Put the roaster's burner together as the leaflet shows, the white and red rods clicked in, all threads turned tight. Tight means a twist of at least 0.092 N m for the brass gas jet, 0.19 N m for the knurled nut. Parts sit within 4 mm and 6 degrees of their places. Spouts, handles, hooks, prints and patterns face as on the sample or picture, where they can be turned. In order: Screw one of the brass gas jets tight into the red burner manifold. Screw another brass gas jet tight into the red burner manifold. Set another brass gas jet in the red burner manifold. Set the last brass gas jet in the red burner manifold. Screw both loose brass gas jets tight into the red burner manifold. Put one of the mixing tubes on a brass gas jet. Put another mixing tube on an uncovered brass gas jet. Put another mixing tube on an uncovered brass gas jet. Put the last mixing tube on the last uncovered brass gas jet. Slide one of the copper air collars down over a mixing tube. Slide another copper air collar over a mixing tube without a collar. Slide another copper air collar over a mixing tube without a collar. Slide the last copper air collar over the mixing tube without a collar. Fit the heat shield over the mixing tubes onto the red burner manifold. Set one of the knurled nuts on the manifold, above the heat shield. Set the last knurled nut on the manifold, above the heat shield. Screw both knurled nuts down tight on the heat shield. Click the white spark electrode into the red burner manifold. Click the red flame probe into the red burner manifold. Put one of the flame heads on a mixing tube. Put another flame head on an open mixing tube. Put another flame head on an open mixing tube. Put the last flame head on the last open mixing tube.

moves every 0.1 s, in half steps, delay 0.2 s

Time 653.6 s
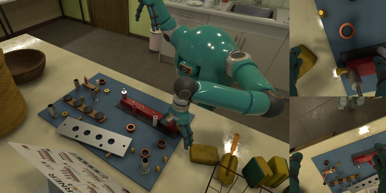C542 R507585485500600501562500422126t500425646i512574647m488574647e503556554 L536649366499600500438499579126t500575645i512426647m488426647e609606365

hold
R501492501e491500497 L500490500
R504474504499500501500e493488499 L500470500499500501500e499490504
R506456506497500503500e496474499 L501450501497500503500e500480508
R507446507497500503500e489472495 L503444503e499470513
R517430517494500506500e507458507 L501446501499500501500e497460517
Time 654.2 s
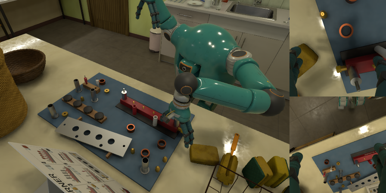C542 R508583486500600500563500422126t500425646i512574647m488574647e502555554 L536645366499600500438499579126t500575645i512426647m488426647e609605365

R529420525490502510500e534444528 L499462499500500500500e499462518
R533432526492502511500e542444535 L499482499501500499500e496470521
R520468514496500507500e527464524 L500508500503500497500e495488517
L499516499503500497500
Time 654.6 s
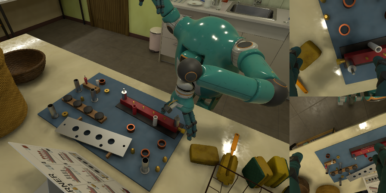C542 R512567489495600495562500422126t500425646i512574647m488574647e505546557 L536633366497600499438499579126t500575645i512426647m488426647e609597369

hold
hold
hold
R504496504 L501482501t500497500i500504500m500504500
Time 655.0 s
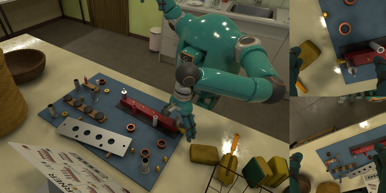C542 R513564490492599494562500422126t500425646i512574647m488574647e508542560 L536636366500600501438499579126t500575645i512426647m488426647e608596371

L500474500t500488500i500512500m500512500e499480501
L500474500499500499500t500488500i500512500m500512500e500474503
L500478500t500490500i500511500m500511500e500478503
L500484500t500493500i500511500m500511500
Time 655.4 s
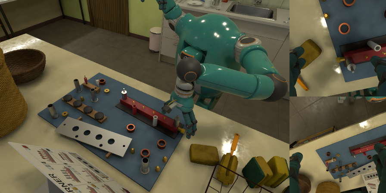C542 R514563491492599493562500422126t500425646i512574647m488574647e508542560 L536632366499600501438499579122t500571646i512431647m488431647e608594371

Lt500494500i500511500m500511500
Lt500494500i500511500m500511500
Lt500494500i500511500m500511500
Lt500493500i500511500m500511500
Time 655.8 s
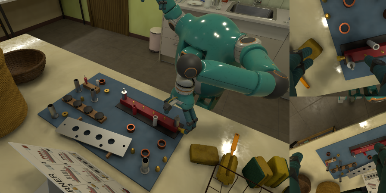C542 R514563491492599494562500422126t500425646i512574647m488574647e508542560 L536629366500600500438500579093t500558646i512448647m488448647e608591371

Lt500492500i500511500m500511500
L500498500t500491500i500512500m500512500
R497500503500498500500 Lt500491500i500512500m500512500
R493500507500496503500 Lt500491500i500506500m500506500
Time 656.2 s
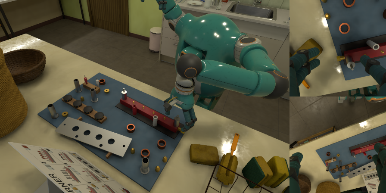C542 R514563491492599493562500422126t500425646i512574647m488574647e508542560 L536629366500600500438500579072t500550646i512460647m488460647e608591371

R489500512501496504500e507498513 Lt500491500i500506500m500506500
R486498514500494506500e512494517 Lt500489500
R483498517502490507500e510496521 Lt500495499i500502499m500502499
R481498523502488507500e512498525 Lt500489498i500510498m500510498
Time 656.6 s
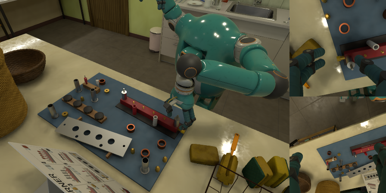C542 R512563493490599494564502423126t500425646i512574647m488574647e509542561 L536629366500600500438500579052t500539646i512470647m488470647e608591371

R476500527503488508500e510500530 Lt500495500i500501500m500501500
R472500532502486510500e510502532 Lt500491498i500506499m500506499
R471500536503482511500e513502538 L500496500499500501500t500500501i500497501m500497501
R467506540504480510500e512508539
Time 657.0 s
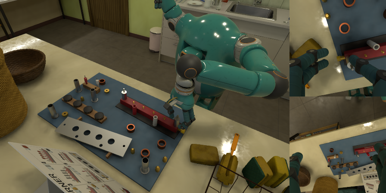C542 R507563498484599494571507430126t500425646i512574647m488574647e511541567 L536629366500600500438500579037t500529645i512475646m488475646e608591371

R465504544504478507500e512510542
R464508546504476507500e511512544 Lt500501500i500498500m500498500
R464510549506474508500e511514546
R463516550507472507500e508520547
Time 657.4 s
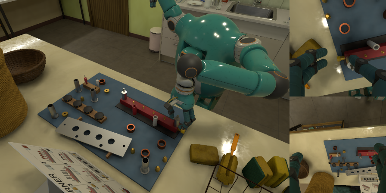C542 R500564507479598493580513442126t500425646i512574647m488574647e514543576 L536629366500600499438500578039t500529646i512473647m488473647e608591371

R463522550507470504500e505524544
R464526549507466501500e502528544
R465530547507462501500e499532541
R467536543507458501500e495534540
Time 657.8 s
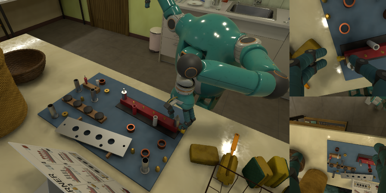C542 R491568518476597493590519462126t500425646i512574647m488574647e515547586 L536629366500600500438500579040t500529645i512472647m488472647e608591371

R468542536508456500500e489536534
R472544529507454498500e491536530
R475552523508450497500e485540524
R479552516508446497500e481542520
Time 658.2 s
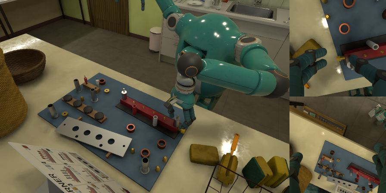C542 R485574526478597491597521489126t500425646i512574647m488574647e514555595 L536629366499600499438500579040t500529645i512472647m488472647e608590371

R483552509507444498500e479538516
R486556500507442498500e476538510
R490556493507440498500e475534503
R496556487508440497500e472534498
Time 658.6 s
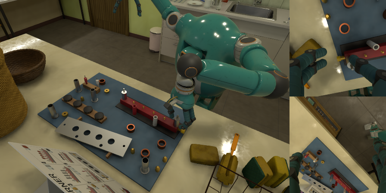C542 R480587530485598488592518534126t500425646i512574647m488574647e509564599 L536629366499600499438500579040t500529645i512472647m488472647e608591371

R500552483507440498500e470530493
R501550479507438498500
R505544477507438498500
R508546474507442498500e473520485
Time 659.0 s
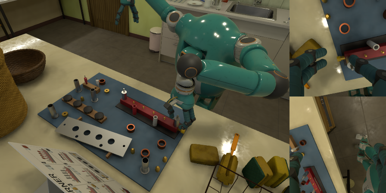C542 R479599527492599489568513572126t500425646i512574647m488574647e503572599 L536629366499600499438500579040t500529645i512472647m488472647e608591371

R509540473506444500500e477512483
R512532473506444500500e477508481
R514530477506448500500e478506479
R514528477506452500500e480506481
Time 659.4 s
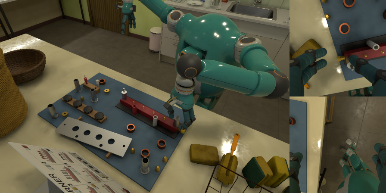C542 R480608522498600492530509595126t500425646i512574647m488574647e497576595 L536629366499600499438500579040t500529645i512472647m488472647e608591371

R512524481506456500500e483504480
R511522483506460500500e484502482
R511516486504466501500e488498483
R511514488504470501500e491496486
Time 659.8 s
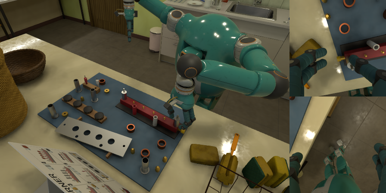C542 R483614518500600496498504600126t500425646i512574647m488574647e492577591 L536629366500600499438500579040t500529645i512472647m488472647e608591371

R510514490503476500500e491500486
R506508491503482500500e493498487
R504506496503486500500
R504504499501492501500
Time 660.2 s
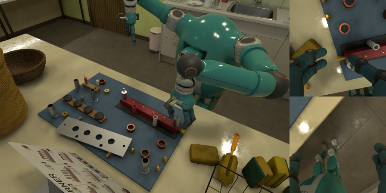C542 R485618515500600499474501596126t500425646i512574647m488574647e490577587 L536629366500600499438500579040t500529645i512472647m488472647e608591371

R501502499500496500500
hold
R500500500
hold
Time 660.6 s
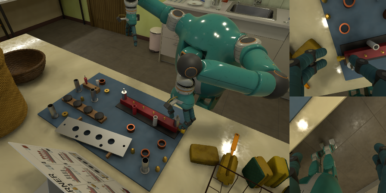C542 R486618514500600500468500595126t500425646i512574647m488574647e489577586 L536629366499600499438500579040t500529645i512472647m488472647e608591371

hold
B506500502
B520500506
B535499511
B546499514
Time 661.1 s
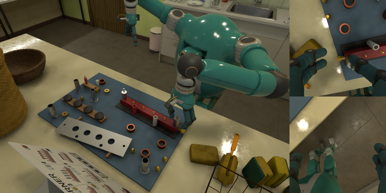C542 R485618513500600500468500595126t500425646i512574647m488574647e488577586 L536629365499600499438500578040t500529645i512472647m488472647e608591371

B549499515
B544499513
B531500510
B513500505
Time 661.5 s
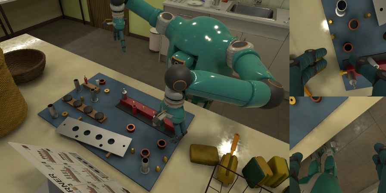C542 R468619496500600500464500593126t500425646i512574647m488574647e471577570 L525630350500600500435500576040t500529645i512472647m488472647e599591360

hold
hold
hold
hold
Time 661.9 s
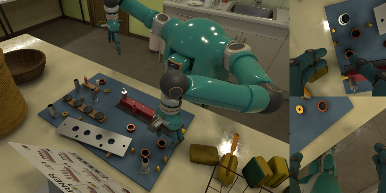C542 R464618491500600500463500593126t500425646i512574647m488574647e463577563 L523629346499600499434500575040t500529645i512472647m488472647e595591355

hold
hold
hold
hold
